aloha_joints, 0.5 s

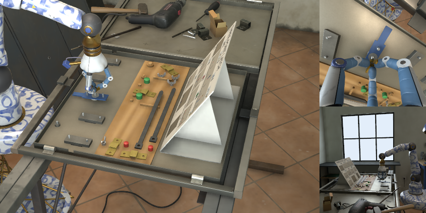R joints 37 3 45 111 -2 67 -79, 419 46 944, 1 0 -100, 4 100 0, 10, tips 0 -16 133, 10 6 132, -9 5 132. Torso joints 393. Base. Camera 1014 -1362 2024, -20 77 -61, 97 26 1
[0.642, 0.047, 0.793, 1.938, -0.036, 1.163, -1.371, 0.07, 0.000, -0.016, 0.133, 0.010, 0.006, 0.132, -0.009, 0.005, 0.132, 0.393, 0.000, 0.000, 0.000]

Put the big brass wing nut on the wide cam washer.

[0.615, 0.029, 0.810, 1.975, -0.107, 1.127, -1.350, 0.00, 0.000, -0.007, 0.127, 0.001, -0.003, 0.124, -0.002, 0.000, 0.126, 0.393, 0.000, 0.000, 0.000]
